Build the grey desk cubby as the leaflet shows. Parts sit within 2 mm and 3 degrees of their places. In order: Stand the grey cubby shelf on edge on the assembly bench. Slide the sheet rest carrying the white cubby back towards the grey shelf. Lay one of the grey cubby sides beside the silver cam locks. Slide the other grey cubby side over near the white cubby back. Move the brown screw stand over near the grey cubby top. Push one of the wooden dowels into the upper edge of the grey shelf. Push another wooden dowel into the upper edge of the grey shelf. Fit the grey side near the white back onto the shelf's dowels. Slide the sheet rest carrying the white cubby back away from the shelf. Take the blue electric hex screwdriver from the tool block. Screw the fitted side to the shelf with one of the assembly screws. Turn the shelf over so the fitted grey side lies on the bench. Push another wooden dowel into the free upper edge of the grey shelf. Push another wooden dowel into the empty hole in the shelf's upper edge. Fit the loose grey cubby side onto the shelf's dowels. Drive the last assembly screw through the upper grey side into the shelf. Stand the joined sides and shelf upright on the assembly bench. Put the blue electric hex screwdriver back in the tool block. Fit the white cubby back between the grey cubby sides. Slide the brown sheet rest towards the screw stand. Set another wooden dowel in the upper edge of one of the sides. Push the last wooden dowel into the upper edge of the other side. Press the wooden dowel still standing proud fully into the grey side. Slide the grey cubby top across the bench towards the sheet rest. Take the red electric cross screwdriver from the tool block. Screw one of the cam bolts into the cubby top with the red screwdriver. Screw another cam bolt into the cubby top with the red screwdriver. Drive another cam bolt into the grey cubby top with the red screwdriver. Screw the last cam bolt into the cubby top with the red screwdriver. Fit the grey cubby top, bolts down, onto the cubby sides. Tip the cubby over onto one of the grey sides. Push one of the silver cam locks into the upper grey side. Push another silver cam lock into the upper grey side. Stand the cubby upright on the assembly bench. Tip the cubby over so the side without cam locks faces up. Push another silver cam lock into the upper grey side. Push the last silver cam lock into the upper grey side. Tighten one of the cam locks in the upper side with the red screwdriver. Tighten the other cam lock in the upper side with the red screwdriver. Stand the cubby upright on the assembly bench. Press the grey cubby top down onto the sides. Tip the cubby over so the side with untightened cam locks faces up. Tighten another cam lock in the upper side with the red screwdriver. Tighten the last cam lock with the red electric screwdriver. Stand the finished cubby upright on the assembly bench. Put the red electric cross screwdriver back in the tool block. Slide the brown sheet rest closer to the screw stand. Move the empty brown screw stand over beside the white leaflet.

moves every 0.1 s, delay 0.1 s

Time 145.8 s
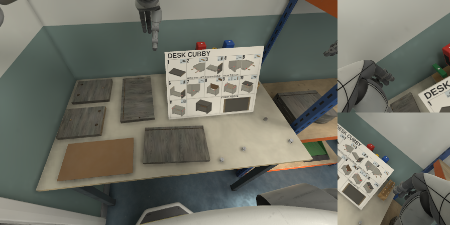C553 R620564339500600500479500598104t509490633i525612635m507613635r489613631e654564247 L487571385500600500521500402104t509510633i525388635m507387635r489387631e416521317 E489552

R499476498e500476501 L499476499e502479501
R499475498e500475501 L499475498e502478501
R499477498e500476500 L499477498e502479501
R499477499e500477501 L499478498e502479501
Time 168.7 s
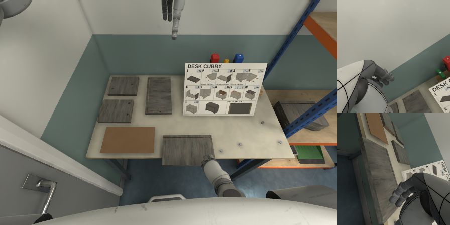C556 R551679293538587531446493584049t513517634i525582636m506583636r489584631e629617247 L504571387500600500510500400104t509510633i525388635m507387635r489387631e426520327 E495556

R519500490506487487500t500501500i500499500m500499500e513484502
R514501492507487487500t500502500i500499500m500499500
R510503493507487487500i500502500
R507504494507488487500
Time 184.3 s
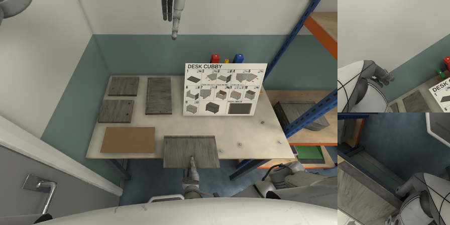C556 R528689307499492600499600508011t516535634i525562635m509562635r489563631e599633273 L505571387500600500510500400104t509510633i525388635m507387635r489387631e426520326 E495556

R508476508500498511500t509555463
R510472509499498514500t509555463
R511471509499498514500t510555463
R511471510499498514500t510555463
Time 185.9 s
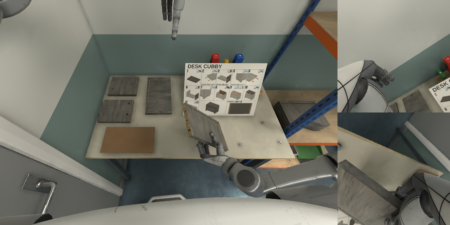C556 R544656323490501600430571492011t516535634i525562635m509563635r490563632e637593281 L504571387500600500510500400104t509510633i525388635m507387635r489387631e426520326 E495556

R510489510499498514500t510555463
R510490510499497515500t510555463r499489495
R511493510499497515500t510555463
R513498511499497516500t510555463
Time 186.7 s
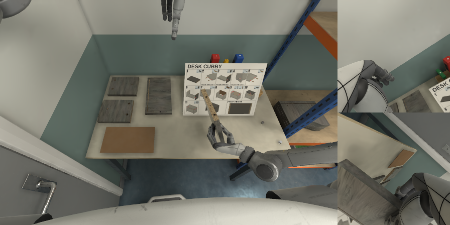C556 R554653333482501598407533483011t516535634i525562635m509562635r489563632e642579282 L504571386500600500510500400104t509510633i525388635m507387635r489387631e426520326 E495556

R511506510498498517500t510555463
R510505509498498514500t510555463
R508504507499498512500t510555463m496480490
R505502505499499509500t510555463
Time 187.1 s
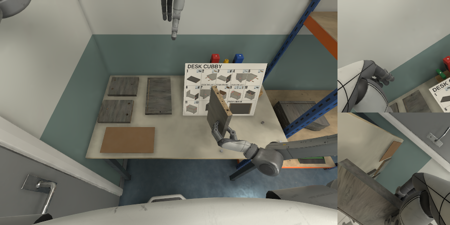C556 R559657337478500598403509479011t516535634i525562635m509562635r489563632e640580285 L504571386500600500510500400104t509510633i525388635m507387635r489387631e426520326 E495556

R503500503500499506500t510555463
Rt510555463m495480489r500488495
Rt510555463
Rt510555463
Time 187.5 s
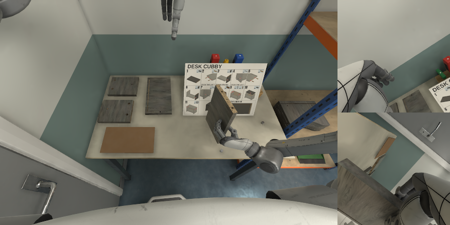C556 R561658339477499597403499477011t516535634i525562635m510562635r489563632e639582287 L504571386500600500510500400104t509510633i525388635m507387635r489387631e425520326 E495556

Rt510555463m498482490
Rt510555463m499482491
R499500499t510555463
R499508500503499499500t510555463m498481490
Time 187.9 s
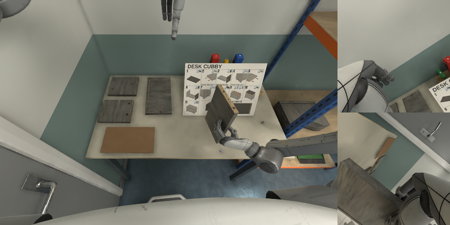C556 R561658339477499597403500477011t516535634i525562635m508562635r488562631e639582287 L504571386500600500510500400104t509510633i525388635m507387635r489387631e426520326 E495556

R500515500504498499500t510555463m495479488r501488494
R500516500504498499500t510555463
R500512499503499499500t510555463m500483491
R499508499t510555463m502485493r500490496
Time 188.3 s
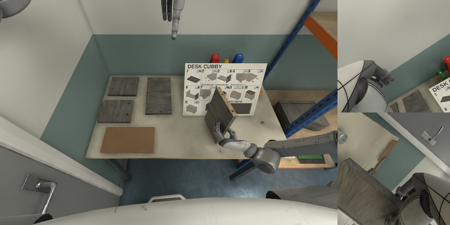C556 R561663340475496597403502475011t516535634i525562635m504562635r489561631e637586287 L504571386500600500510500400104t509510633i525388635m507387635r489387631e426520326 E495556

R499506499t510555463m501485492e494506505
R498503499t510555463m498482490
Rt510555463r500489495
Rt510555463m501484491
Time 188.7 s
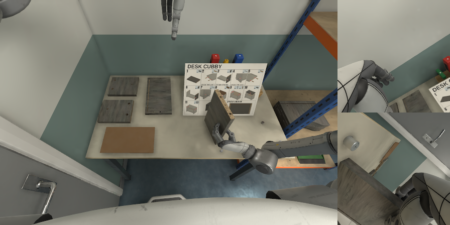C556 R561666340474494597403502474011t516535634i525562635m505562636r489562631e635589289 L504571386500600500510500400104t509510633i525388635m507387635r489387631e425520326 E495556

Rt510555463m504487494r501489495
R500500498500500500500t507546475i496475487m502489495r501492496
R500500498t502517495i498491497m498496498r499497499
Rt500499500i501500500m497499500r499500500
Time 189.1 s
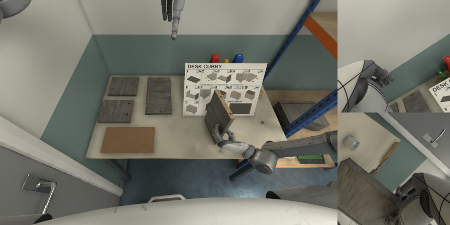C556 R561666340475495597403502475011t516535634i525562635m505562636r490562631e635589289 L504571386500600500510500400104t509510633i525388635m507387635r489387631e426520326 E495556

Ri501500500m498500500
Rt500500499i500501500r500501500
Rt500501499m499501499
Rt500499499i500503499m499503499r500504500
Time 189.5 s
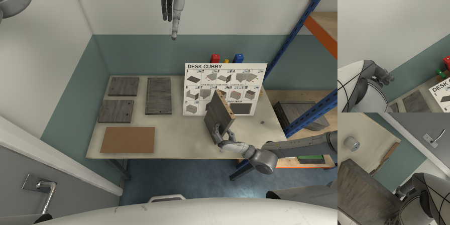C556 R561666340475495597403502475016t515531634i525564636m502564636r488563631e635589288 L504571386500600500510500400104t509510633i525388635m507387635r489387631e426520326 E495556

Rt499496499i500507499m500507499r500509500
Rt499494500i500510499m501509500r501509499
Rt499493500i500511500m503511500r501508500
Rt499492501i500510501m502511501r501509500
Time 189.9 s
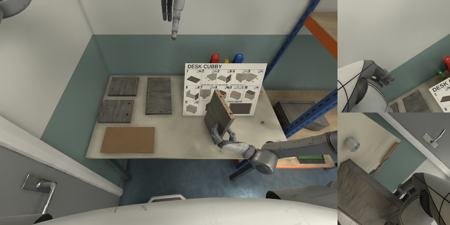C556 R561666340475495597403502475029t515527633i525572635m503572635r488571631e635589289 L504571386500600500510500400104t509510633i525388635m507387635r489387631e426520326 E495556

Rt499494501i500508501m501508500r500510501
Rm502504500r500508500
Ri500502500
hold
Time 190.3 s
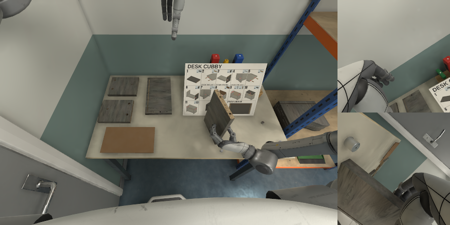C556 R561666340475495597403502475045t514520634i525582636m505581635r489582631e635589288 L504571386500600500510500400104t509510633i525388635m507387635r489387631e426520326 E495556

hold
hold
hold
hold
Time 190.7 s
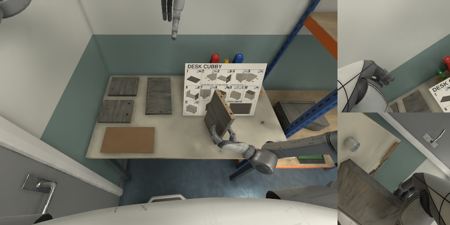C556 R561666340475495597403502475045t514520634i525582636m506581635r489582631e635589288 L504571386500600500510500400104t509510633i525388635m507387635r489387631e426520326 E495556

hold
hold
hold
hold
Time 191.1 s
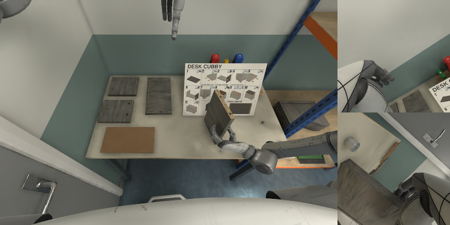C556 R561666340475495597403502475045t514520634i525582636m506581635r489582631e635589288 L504571386500600500510500400104t509510633i525388635m507387635r489387631e426520326 E495556

hold
hold
hold
Lt500504499i500495498m500498499
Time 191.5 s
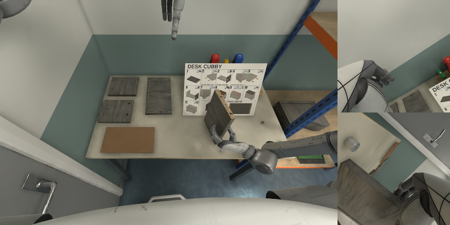C556 R561666340475495597403502475045t514520634i525582636m506581635r489582631e635589288 L504571386500600500510500400104t509510633i525388635m507387635r489387631e426520326 E495556

Lt498513494i500486493m500489494r500494497
Lt498522488i500475483m500480487r500486492
Lt498523485i500473479m500473480r500479485
Lt498516488i500483483m500483485r500479483
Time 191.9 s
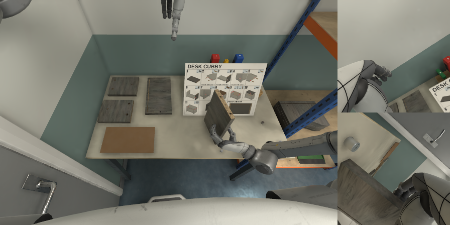C556 R561666340475495597403502475045t514520634i525582636m506581635r489582631e635589288 L504571386500600500510500400104t507527625i525370626m507373626r489377626e426520326 E495556

Lt499509492i500492490r500487488
Lm500496495r500493493
Lm500497497r500495495
R499499497
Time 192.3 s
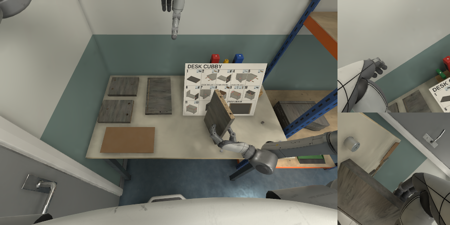C556 R561666340475495597403502475045t514520634i525582636m506581635r489582631e635589288 L504571386500600500510500400104t506539615i525358612m507359613r489360611e426520326 E495556

R502499486
R505500475
R507501467
R507500466
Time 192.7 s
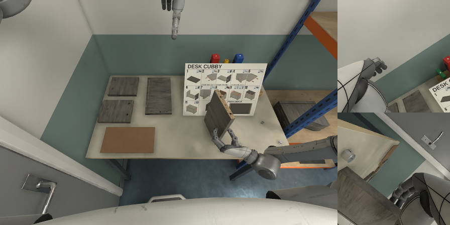C556 R562667333475495597403502475045t514520634i525582636m506581635r489582631e636589286 L504571386500600500510500400104t506539615i525357612m507357612r488357608e426520326 E495556

R507500469
R505501475
R502500486
hold
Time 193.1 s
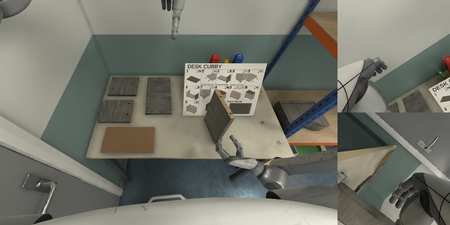C556 R565667322475495597403502475045t514520634i525582636m506581635r489582631e639589281 L504571387500600500510500400104t506539615i525357612m507357612r488357608e426520326 E495556

R499499499
hold
hold
hold
B500495499
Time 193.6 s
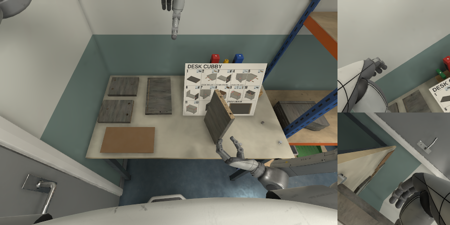C556 R565667322475495597403502475045t514520634i525582636m506581635r489582631e639589280 L504571387500600500510500400104t506539615i525357612m507357612r488357608e426520326 E495556

B502486497
B504475496
B505466494
B506457492
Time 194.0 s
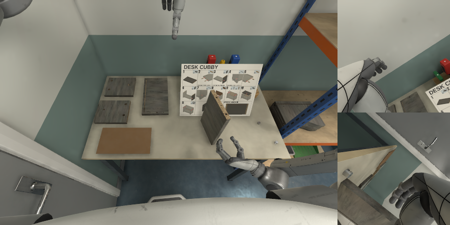C556 R566667322475495597403503475045t514520634i525582636m506581635r489582631e639589280 L505571387500600500510500400104t506539615i525357612m507357612r488357608e426520326 E495556

B507450490
B508445489
B508442489
B508440489
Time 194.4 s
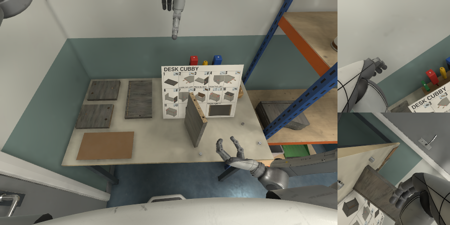C556 R566667322475495597403502475045t514520634i525582636m506581635r489582631e636589280 L505571387500600500510500400104t506539615i525357612m507357612r488357608e423520325 E495556

B508440489
B508442489
B508446489
B507452490
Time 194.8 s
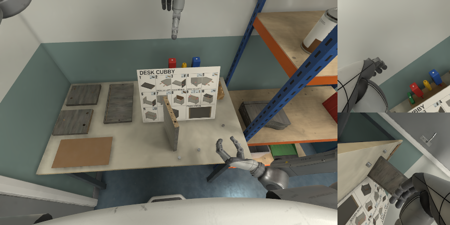C556 R565667322475495597403502475045t514520634i525582636m506581635r489582631e635589280 L504571387500600500510500400104t506539615i525357612m507357612r488357608e422520325 E495556

B506460492
B504468494
B503478496
B502489498
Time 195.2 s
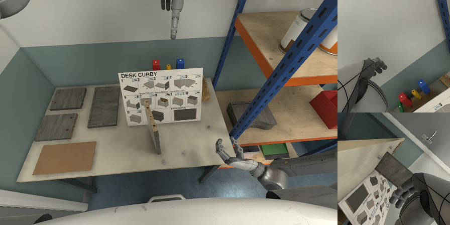C556 R564667321474495597403502475045t514520634i525582636m506581635r489582631e636589280 L503571386500600500510500400104t506539615i525357612m507357612r488357608e422520325 E495556

hold
hold
hold
hold
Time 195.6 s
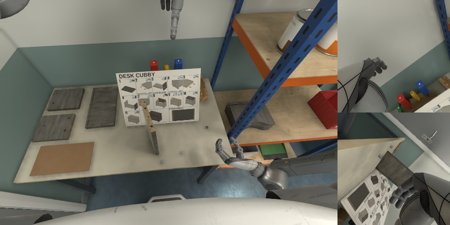C556 R565667322475495597403503475045t514520634i525582636m506581635r489582631e639589280 L504571387500600500510500400104t506539615i525357612m507357612r488357608e425520326 E495556

hold
hold
hold
hold
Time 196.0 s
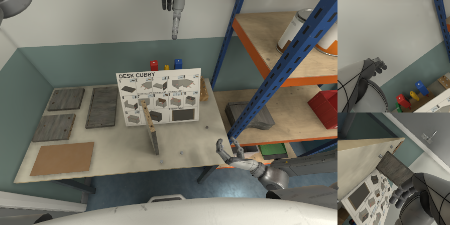C556 R565667322475495597403502475045t514520634i525582636m506581635r489582631e638589280 L504571387500600500510500400104t506539615i525357612m507357612r488357608e425520326 E495556

hold
hold
hold
L501501498499500499500
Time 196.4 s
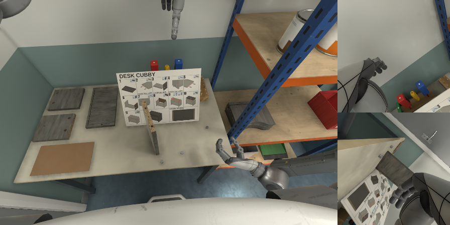C556 R565667322475495597403502475045t514520634i525582636m506581635r489582631e639589280 L504571387500600500510500400104t506539615i525357612m507357612r488357608e426520326 E495556

L502505496498499495500
L504510493496498491500
L507515489493497486500e493517503
L511519486490495482500e489521502
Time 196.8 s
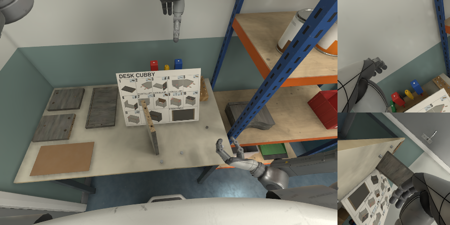C556 R565667322475495597403502475045t514520634i525582636m506581635r489582631e639589280 L506574385508600496512495401104t506539615i525357612m507357612r488357608e424523327 E495556

L514521483487493477500e485529502
L516521480484490472500e483537502
L516519479481487469500e478542499
L515514478477484465500e476547497
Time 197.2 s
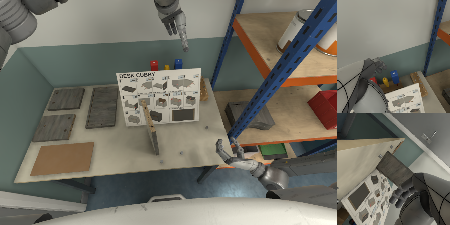C556 R565667322475495597403502475045t514520634i525582636m506581635r489582631e639589280 L514583377543588480517471406104t506539615i525357612m507357612r489357608e418533327 E495556

L513509479474481462500e473549493
L509503482470478460500e470553488
L502497487466475458500e471559484
L492492495461472457500e468561477
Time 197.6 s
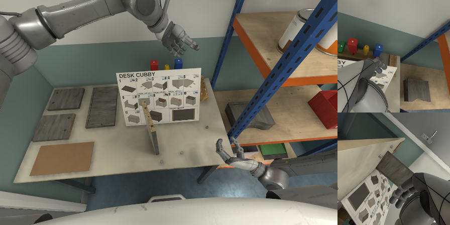C556 R565667322475495597403502475045t514520634i525582636m506581635r489582631e639589280 L522584370586543474514430430104t506539615i525357612m507357612r489357608e407552324 E495556

L480491503457469456500e468562471
L467491512454467456500e468562465
L452496519451466455500e468561458
L438505524448465455500
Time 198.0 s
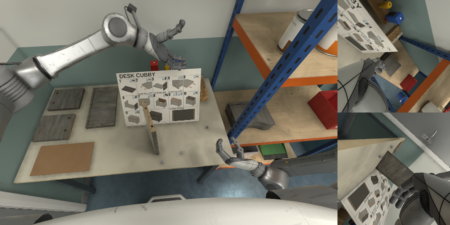C556 R566667322475495597403502475045t514520634i525582636m506581635r489582631e639589280 L514578374597478512480403484104t506539615i525357612m507357612r489357608e394575313 E495556

L425516527446464454500
L413529526446464454500
L404544520446464454500
L399557511447464455500
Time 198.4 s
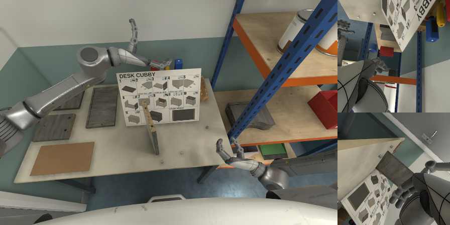C556 R566667322475495597403502475045t514520634i525582636m506581635r489582631e639589280 L480586388551464578423441522104t506539615i525357612m507357612r489357608e382597292 E495556

L396569499449464455500
L399576486452463456500
L403582472454463458500
L410583459457463460500
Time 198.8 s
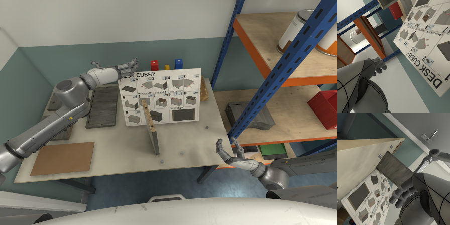C556 R566667322475495597403502475045t514520634i525582636m506581635r489582631e640589280 L437616387495518598401509494104t506539615i525357612m507357612r488357608e373609265 E495556

L418582448460463462500
L428577439463463466500
L437571433466464469500
L447562430469466473500
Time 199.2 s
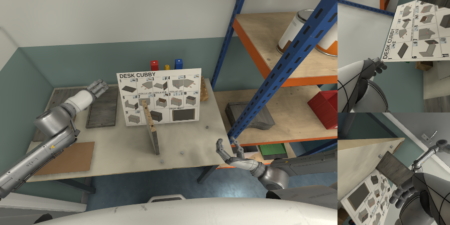C556 R566667322475495597403502475045t514520634i525582636m506581635r489582631e640589281 L405652364477574564433536435104t506539615i525357612m507357612r489357608e368613239 E495556

L457553430472468477500
L465545433475471481500
L472537437478474484500e497490467
L478529444482477487500e497489472
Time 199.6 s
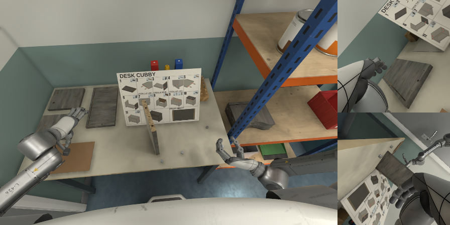C556 R566667322475495597403502475045t514520634i525582636m506581635r489582631e639589281 L388674335487597523479520404104t506539615i525357612m507357612r489357608e367611219 E495556

L483523452485480490500
L488517462488485493500
L492510473491490495500
L496505483494494497500
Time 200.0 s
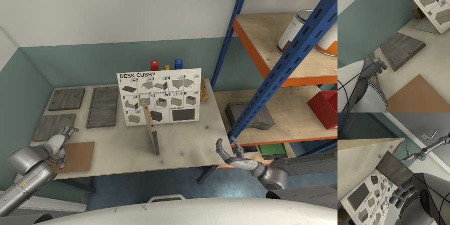C556 R566667323475495597403502475045t514520634i525582636m506581635r489582631e639590281 L382683316498600502506502400104t506539615i525357612m507357612r489357608e366607208 E495556

L498502492
L500501497
hold
hold
hold
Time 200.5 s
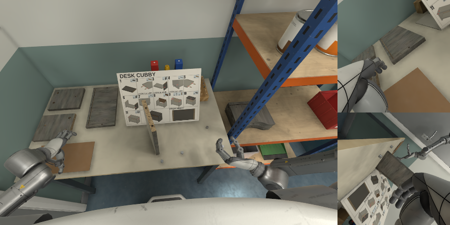C556 R566667323475495597403502475045t514520634i525582636m506581635r489582631e639590281 L382684313500600498509498400104t506539615i525357611m507357612r489357608e366606207 E495556

hold
L500499499
L500498499
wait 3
L500500499500499500500t500499501i500503503m500503503r500503503
Li500501501m500500501r500505505
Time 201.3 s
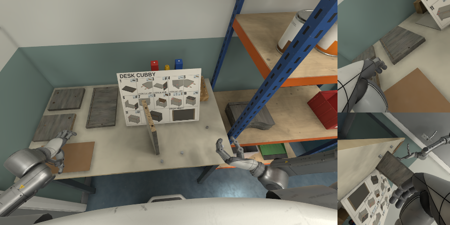C556 R566667323475495597403502475045t514520634i525582636m506581635r489582631e639590281 L382684313500600498509498400104t506539615i525357612m507357612r489357608e366606207 E495556

Lt499489508i500506504m500503502
Lt500500499i500501501m500501501r500500501
Lt500498501i500501501r500501501
Lt498484509i500509506m500507504
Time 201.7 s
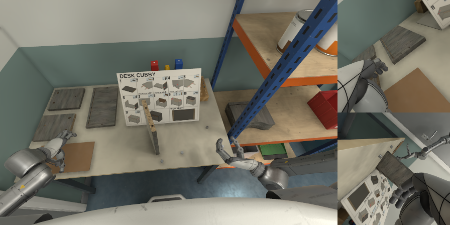C556 R566667323475495597403502475045t514520634i525582636m506581635r489582631e639590281 L382684313500600498510498401104t506535618i525361615m507360614r489361612e366606207 E495556

L500501498t500501500i500501501m500501502
L500511498501500500500t500504497i500500501m500501502
L499521498
L499523498
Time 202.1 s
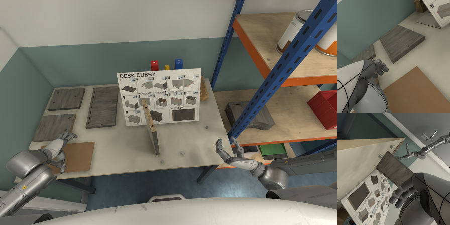C556 R566667323475495597403502475045t514520634i525582636m506581635r489582631e639590281 L382687312500600498510498401104t506535618i525363617m507362617r489362613e367607206 E495556

L499520499
L499516499
L500513499
L500511499
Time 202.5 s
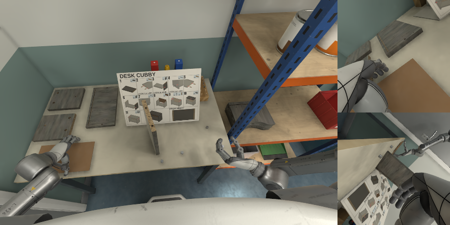C556 R566667323475495597403502475045t514520634i525582636m506581635r489582631e639590281 L381695312500600498510498401104t506536617i525363617m507362617r489362613e371612207 E495556

L500510499
L500507499
hold
hold
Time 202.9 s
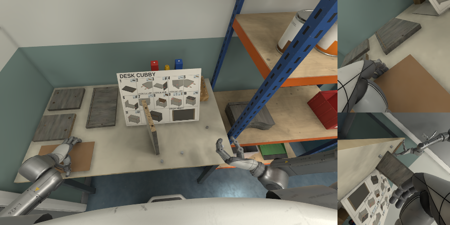C556 R566667323475495597403502475045t514520634i525582636m506581635r489582631e639590281 L381699312500600499510499401104t506537616i525363617m507362617r489362613e373615207 E495556

L500500499i500502502m500502502r500502502
Li500505505m500506505r500505505
Li500509507m500509508r500508507
Li500506505m500512509r500505504
Li500502501m500508505r500506504
Lm500509505r500505504
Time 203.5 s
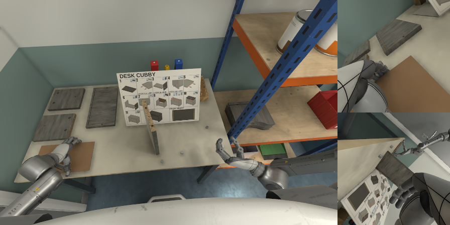C556 R566667323475495597403502475045t514520634i525582636m506581635r489582631e639590281 L381698313500600500510500401104t506537616i525369622m506364622r489369620e373615207 E495556

Lt500497502i500503502m500506502r500506504
Lt499495504i500505503m500507502r500502501
Lt499495504r500503501
Lt499495503
Lt499496502r500503501
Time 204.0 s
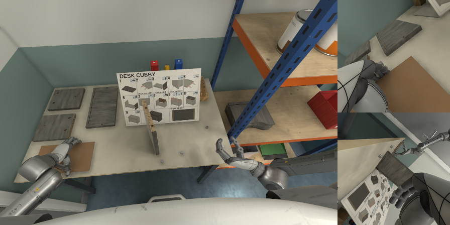C556 R566667323475495597403502475045t514520634i525582636m506581635r489582631e639590281 L381698313500600500510500400104t506536617i525370623m506366622r489371621e373615207 E495556

Lt499496502
Lt499496502
Lt499496502
Lt499497502
L502504497t499497502
L513503498t499497502
L527503498t499497502m501505502
L536503499t499497502i500503501m502504502
